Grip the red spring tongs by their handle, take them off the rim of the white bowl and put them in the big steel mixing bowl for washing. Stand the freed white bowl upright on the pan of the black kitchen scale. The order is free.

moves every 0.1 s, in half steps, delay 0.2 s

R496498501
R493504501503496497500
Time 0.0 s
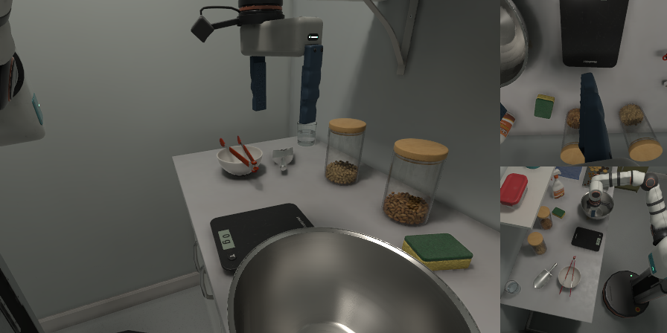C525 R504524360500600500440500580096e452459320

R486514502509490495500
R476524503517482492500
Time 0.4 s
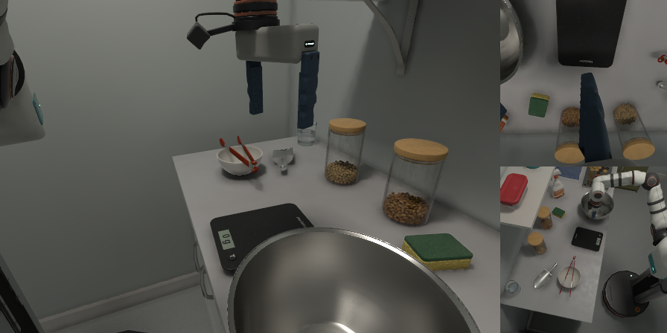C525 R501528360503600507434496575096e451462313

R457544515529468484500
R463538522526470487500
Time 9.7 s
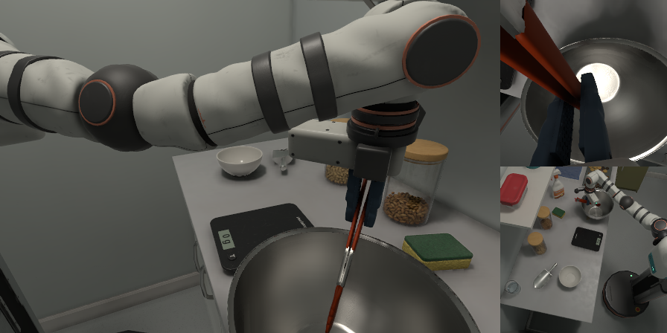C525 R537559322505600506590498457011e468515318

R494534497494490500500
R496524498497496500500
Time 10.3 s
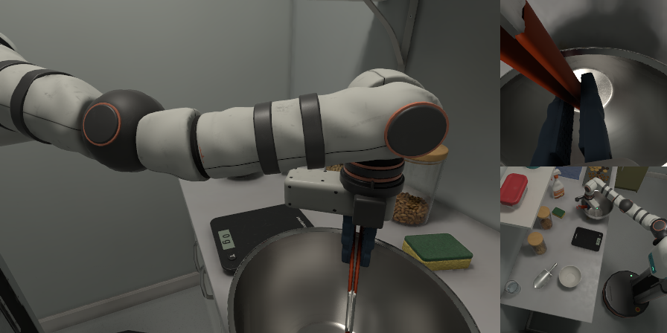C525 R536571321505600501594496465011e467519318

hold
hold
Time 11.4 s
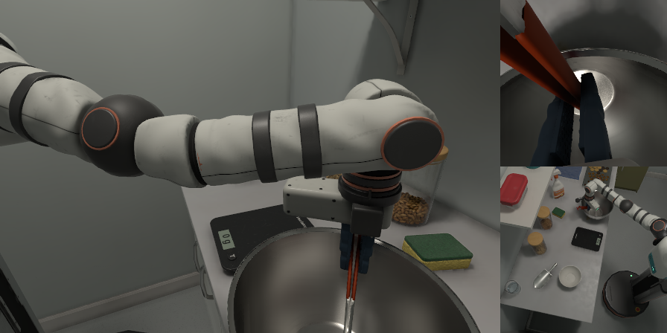C525 R536573320505600501594496465023e466520317

R500496500500500500526
R499498499
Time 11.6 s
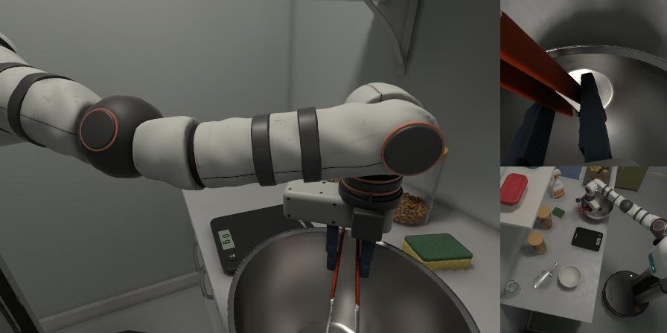C525 R536573320505600501594496465040e466520318

R500498500
hold
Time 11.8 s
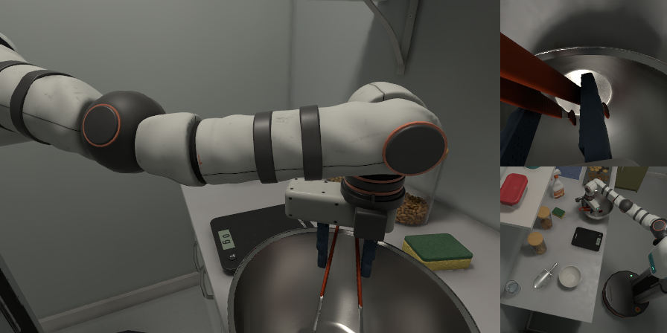C525 R537573319505600501594496465066e467519319

R497494500
R495478494
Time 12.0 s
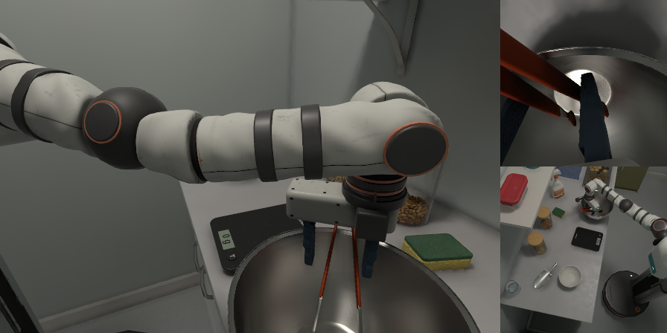C525 R537572319505600501594496465066e467518319

R491460490
R487446485
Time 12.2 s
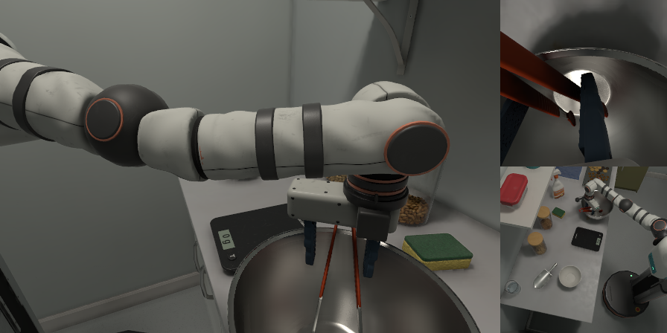C525 R537572319505600501594496465066e467517319

R484440485
R475442499501494499500
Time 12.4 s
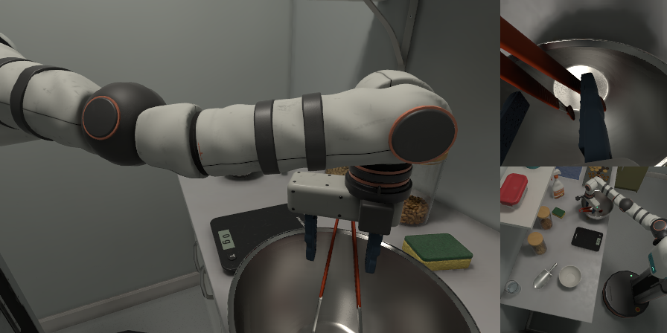C525 R537567318505600501594496465066e467517317

R462446518506486497500
R450456543510480496500
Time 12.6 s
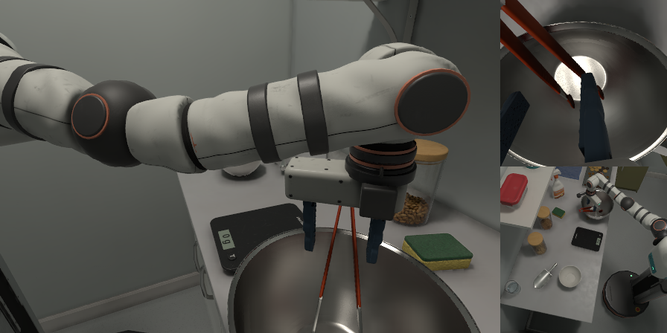C525 R535560316505600502594496466066e466517314

R440468565511476498500
R437482589513472499500
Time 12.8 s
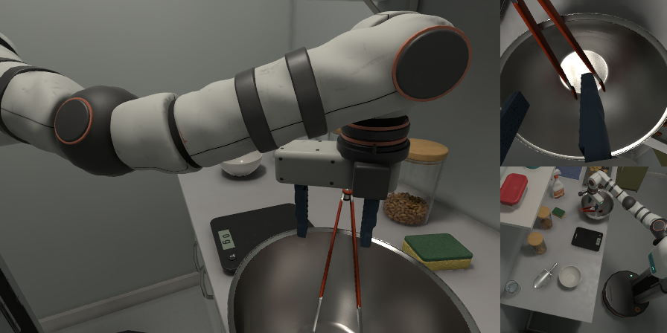C525 R531554319507600504596495472066e463518309

R441494607516472499500
R447506615516472499500
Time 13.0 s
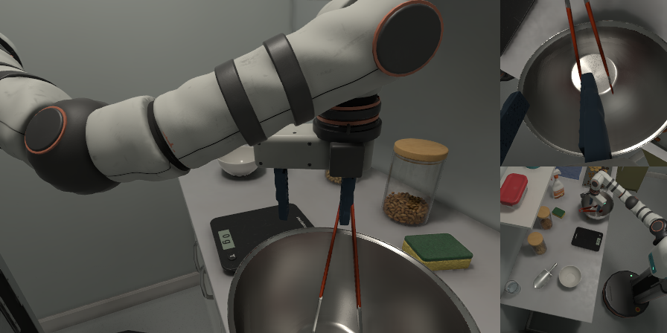C525 R525552327507599509598495481066e460520305

R452514616514472501500
R454516617514474501500
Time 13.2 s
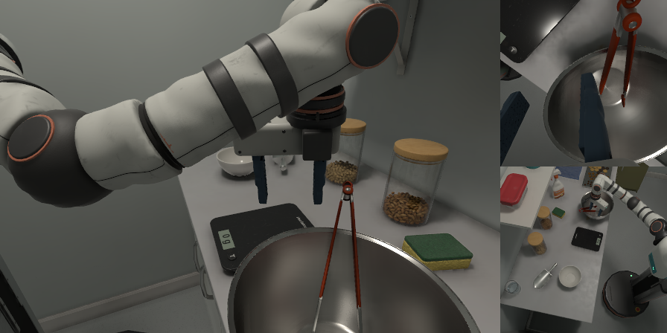C525 R518551339507599514599495491066e459523306

R454518617516476499470
R454518617516474497500
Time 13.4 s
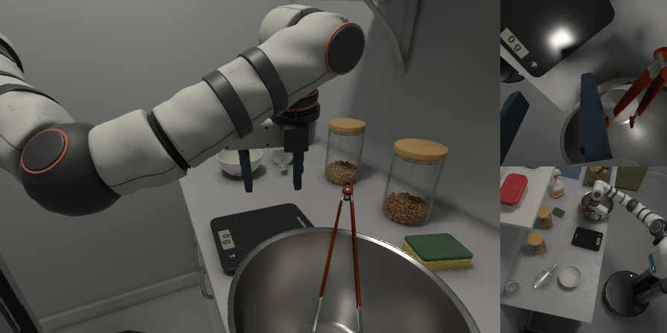C525 R514553351505598519600495501066e460528310

R453520615516474497500
R453520615516476497500
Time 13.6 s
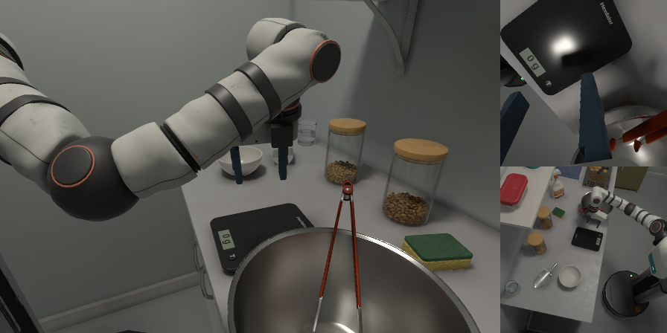C525 R509555363504597525599494509066e460533315

R453518615514476498500
R450518615514476498500
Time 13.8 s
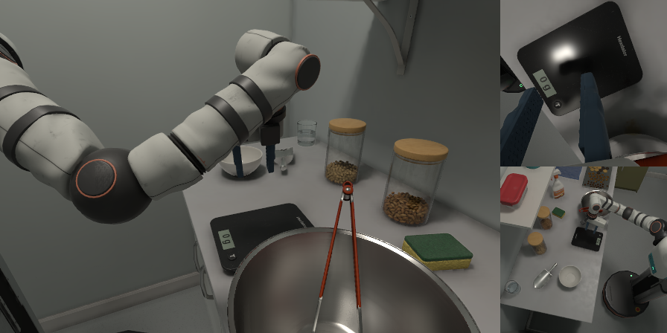C525 R504558375503595530598491518036e459539322

R447518615516476497500
R449518614516476497500
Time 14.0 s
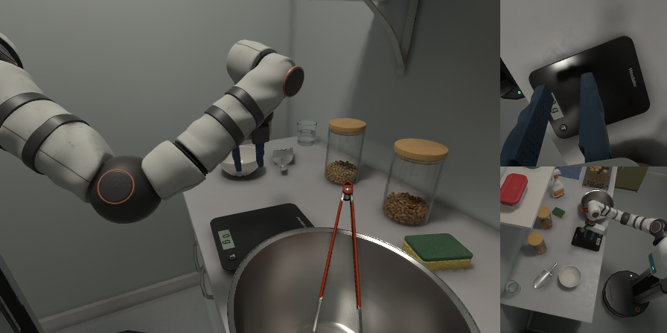C525 R499560388501594535596489526036e458544331

R449518611516474497500
R448518612516474497500
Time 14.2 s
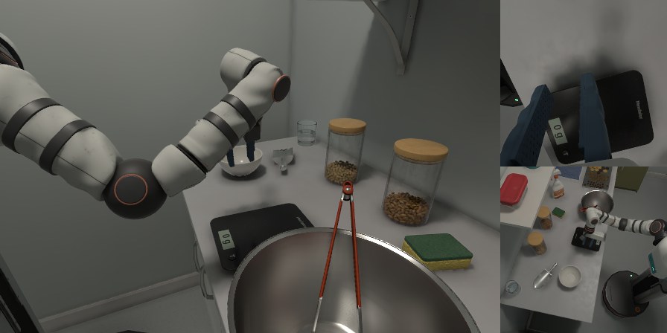C525 R495561397499592539594487532036e457546335

R446520611514476498500
R451522604513478496500
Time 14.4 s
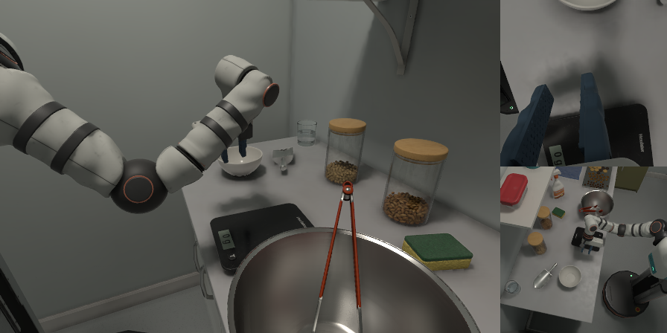C525 R488564412496589545589483542036e451551349

R454522593513478496500
R465518569512482495500
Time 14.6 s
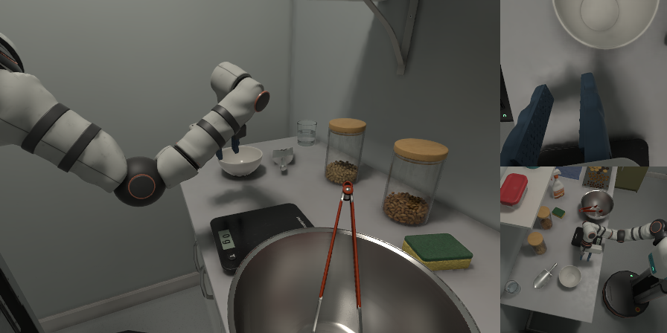C525 R483566424493587548585480549036e447552357

R476514546509486498500
R488510522
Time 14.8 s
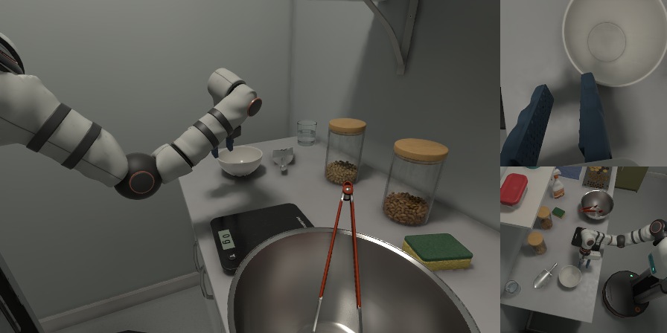C525 R480568431491586551581477554036e445553360

hold
R496500501501500499500
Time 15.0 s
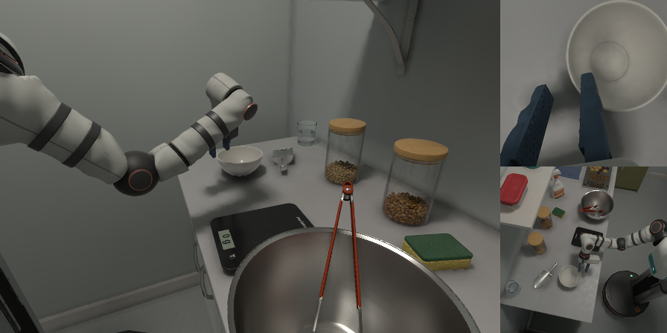C525 R477570437488584553578475558036e443553363

R496498501
hold
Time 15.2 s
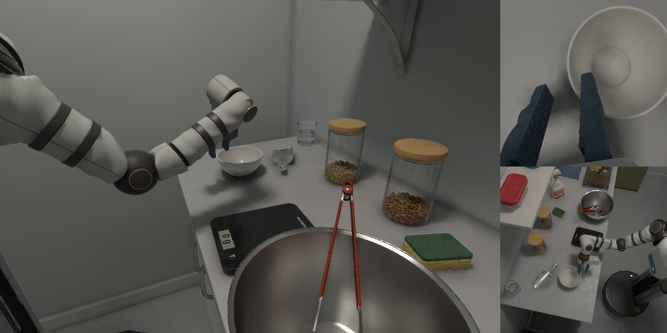C525 R477570437488584553578474558036e443553363

R497500503
R497514506
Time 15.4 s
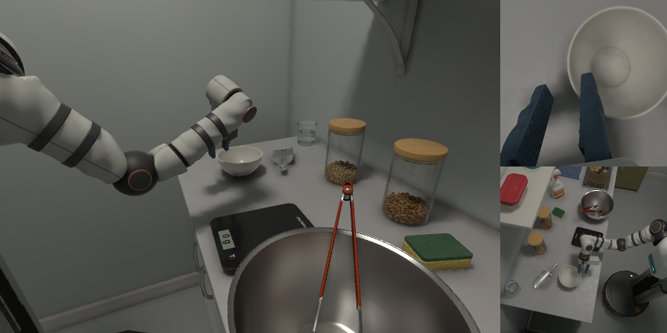C525 R477570437489584554577474558036e442553363

R497526508
R497534511
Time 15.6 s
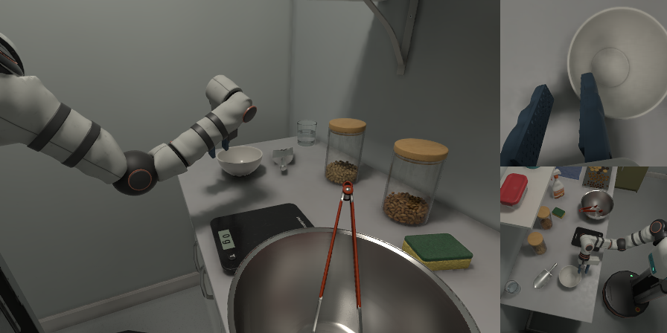C525 R477571437489584554577474557036e442553363

R495534512
R495534512
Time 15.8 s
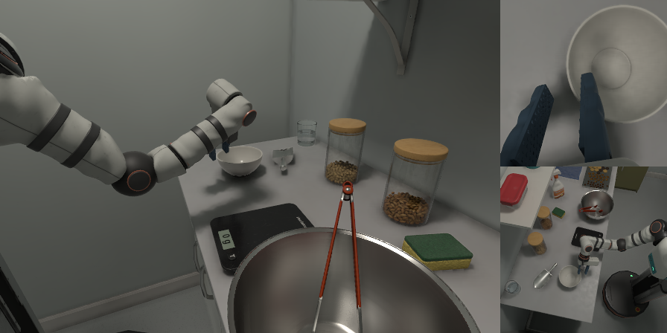C525 R477574438488584554578474557036e441554364

R495534510
R495532510
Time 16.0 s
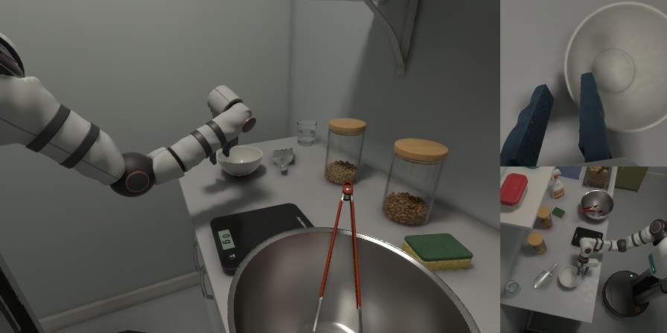C525 R476578440488584554578474558036e440555364

R495528510
R491518502
